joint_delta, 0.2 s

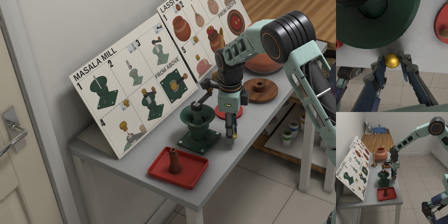R joints 2 39 -13 96 11 46 -54, 544 -107 42, 0 0 -100, 56 -83 0, 30. Torso joints 328. Camera -358 805 1202, 62 -46 -64, -65 -75 -9

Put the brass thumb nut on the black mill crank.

R495459493487487554510491
